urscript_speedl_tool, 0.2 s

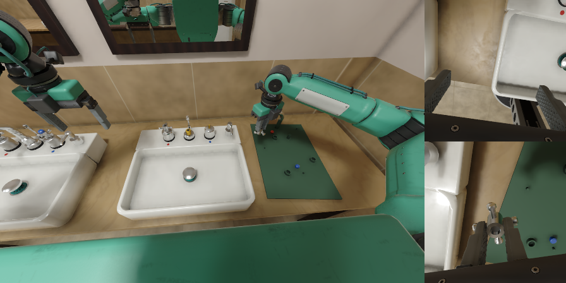R 209 430 433, 1 100 -1, 89 -1 46, 21. L -361 279 288, -1 100 0, 100 1 8, 110. Base. Camera 629, 0 77 64, 100 0 0

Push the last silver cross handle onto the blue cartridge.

speedl(in_tool([0.137, -0.175, -0.079, 0.04, 0.00, 0.42]), a=5) # right
rq_move(255) # right
speedl(in_tool([0.000, -0.002, 0.000, 0.00, 0.00, 0.00]), a=5) # left
rq_move(0) # left
set_base([0.000, 0.000, 0.00])
